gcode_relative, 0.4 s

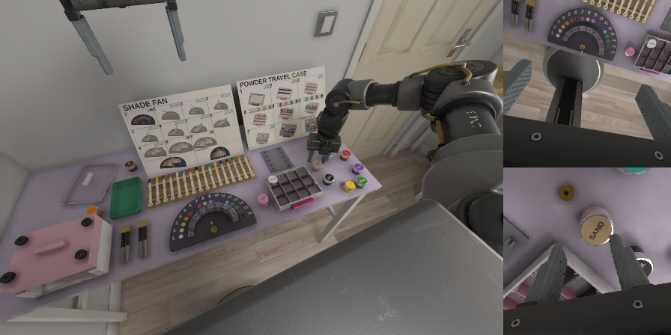R 487 -485 68, 0 0 -100, -53 -85 0, 46. L 513 -8 530, 0 0 -100, 0 -100 0, 110. Base. Camera 119 -31 674, 57 -25 -78, -41 -91 0

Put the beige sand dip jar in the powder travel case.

T1 G91 G1 X-0.1 Y-11.4 Z-5.6 A0.5 B0.2 C0.7 S46.1
